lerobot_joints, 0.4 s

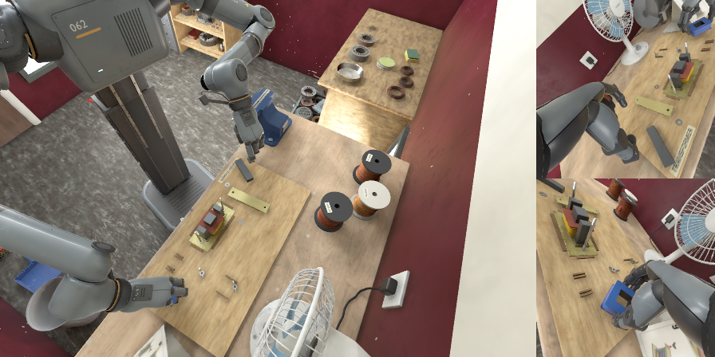R joints 43 67 -58 84 100 -41 -37, 617 -310 60, 0 0 -100, 65 76 0, 51, tips 17 12 124, 27 80 125, 6 80 125, -13 40 59. L joints 28 57 -50 134 27 -75 58, 491 108 166, 0 0 -100, -97 26 0, 35, tips 17 -11 112, 27 -82 114, 6 -44 75, -13 -40 67. Torso joints 788. Camera 840 -206 790, -32 40 -86, 72 69 5
{"right_j1.pos": 43.2, "right_j2.pos": 66.6, "right_j3.pos": -58.3, "right_j4.pos": 84.2, "right_j5.pos": 100.1, "right_j6.pos": -40.8, "right_j7.pos": -37.1, "right_grip.pos": 53, "right_thumb_x.pos": 16.6, "right_thumb_y.pos": 12.4, "right_thumb_z.pos": 123.6, "right_index_x.pos": 26.5, "right_index_y.pos": 79.9, "right_index_z.pos": 124.8, "right_middle_x.pos": 5.6, "right_middle_y.pos": 79.9, "right_middle_z.pos": 124.6, "right_ring_x.pos": -13.3, "right_ring_y.pos": 40.3, "right_ring_z.pos": 58.5, "left_j1.pos": 27.6, "left_j2.pos": 57.3, "left_j3.pos": -49.5, "left_j4.pos": 133.5, "left_j5.pos": 26.6, "left_j6.pos": -74.9, "left_j7.pos": 57.8, "left_grip.pos": 37, "left_thumb_x.pos": 16.8, "left_thumb_y.pos": -11.2, "left_thumb_z.pos": 112.1, "left_index_x.pos": 27.0, "left_index_y.pos": -81.7, "left_index_z.pos": 113.8, "left_middle_x.pos": 5.6, "left_middle_y.pos": -44.1, "left_middle_z.pos": 75.0, "left_ring_x.pos": -13.1, "left_ring_y.pos": -40.4, "left_ring_z.pos": 66.6, "t1.pos": 787.6}

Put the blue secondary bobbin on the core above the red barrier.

{"right_j1.pos": 47.6, "right_j2.pos": 76.1, "right_j3.pos": -61.2, "right_j4.pos": 102.2, "right_j5.pos": 88.0, "right_j6.pos": -38.7, "right_j7.pos": -10.0, "right_grip.pos": 38, "right_thumb_x.pos": 17.8, "right_thumb_y.pos": 33.0, "right_thumb_z.pos": 120.7, "right_index_x.pos": 25.6, "right_index_y.pos": 69.5, "right_index_z.pos": 123.9, "right_middle_x.pos": 5.6, "right_middle_y.pos": 69.5, "right_middle_z.pos": 122.5, "right_ring_x.pos": -13.3, "right_ring_y.pos": 41.3, "right_ring_z.pos": 57.5, "left_j1.pos": 27.5, "left_j2.pos": 57.4, "left_j3.pos": -49.5, "left_j4.pos": 133.6, "left_j5.pos": 26.7, "left_j6.pos": -74.8, "left_j7.pos": 57.8, "left_grip.pos": 37, "left_thumb_x.pos": 17.0, "left_thumb_y.pos": -11.9, "left_thumb_z.pos": 111.6, "left_index_x.pos": 26.9, "left_index_y.pos": -81.2, "left_index_z.pos": 113.5, "left_middle_x.pos": 5.6, "left_middle_y.pos": -43.7, "left_middle_z.pos": 74.6, "left_ring_x.pos": -13.2, "left_ring_y.pos": -40.3, "left_ring_z.pos": 66.7, "t1.pos": 787.6}
